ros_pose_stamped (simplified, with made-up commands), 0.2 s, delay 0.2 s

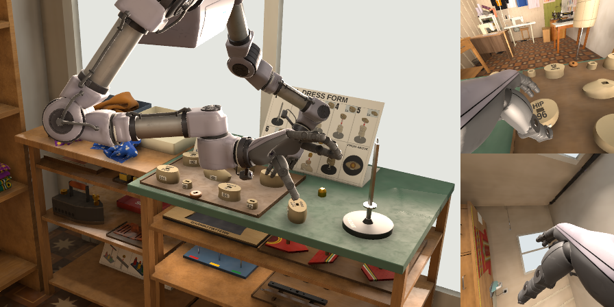R 381 -298 401, 80 -52 -32, 58 49 65, 96, tips 15 -12 123, 26 105 124, 5 106 125, -16 106 122, -40 102 103. L 143 455 70, -44 0 -90, 1 100 0, 76, tips 15 -1 124, 25 -92 126, 5 -92 125, -11 -40 66, -27 -37 60. Base. Camera 526 -1415 896, -25 89 -38, 96 28 2
right_pose: {position: {x: 0.3806, y: -0.2976, z: 0.4010}, orientation: {x: 0.502, y: 0.638, z: 0.053, w: 0.582}}
right_gripper: {position: 0.0960}
right_thumb: {thumb_x: 0.0150, thumb_y: -0.0121, thumb_z: 0.1231}
right_index: {index_x: 0.0259, index_y: 0.1054, index_z: 0.1244}
right_middle: {middle_x: 0.0050, middle_y: 0.1064, middle_z: 0.1253}
right_ring: {ring_x: -0.0161, ring_y: 0.1062, ring_z: 0.1217}
right_little: {little_x: -0.0397, little_y: 0.1020, little_z: 0.1032}
left_pose: {position: {x: 0.1434, y: 0.4549, z: 0.0698}, orientation: {x: -0.006, y: -0.974, z: -0.001, w: 0.225}}
left_gripper: {position: 0.0759}
left_thumb: {thumb_x: 0.0148, thumb_y: -0.0015, thumb_z: 0.1244}
left_index: {index_x: 0.0246, index_y: -0.0924, index_z: 0.1256}
left_middle: {middle_x: 0.0050, middle_y: -0.0925, middle_z: 0.1253}
left_ring: {ring_x: -0.0113, ring_y: -0.0402, ring_z: 0.0663}
left_little: {little_x: -0.0270, little_y: -0.0375, little_z: 0.0597}
base: {forward: 0.0000, left: 0.0000, turn_left: 0.000}

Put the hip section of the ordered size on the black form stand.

right_pose: {position: {x: 0.3808, y: -0.2977, z: 0.4011}, orientation: {x: 0.502, y: 0.638, z: 0.053, w: 0.581}}
right_ring: {ring_x: -0.0161, ring_y: 0.1062, ring_z: 0.1218}
left_pose: {position: {x: 0.1446, y: 0.4546, z: 0.0455}, orientation: {x: -0.006, y: -0.975, z: -0.002, w: 0.224}}
left_gripper: {position: 0.0746}
left_thumb: {thumb_x: 0.0150, thumb_y: -0.0020, thumb_z: 0.1240}
left_index: {index_x: 0.0247, index_y: -0.0914, index_z: 0.1256}
left_middle: {middle_x: 0.0050, middle_y: -0.0905, middle_z: 0.1253}
left_ring: {ring_x: -0.0113, ring_y: -0.0401, ring_z: 0.0664}
left_little: {little_x: -0.0270, little_y: -0.0374, little_z: 0.0597}
base: {forward: 0.0000, left: 0.0001, turn_left: 0.000}
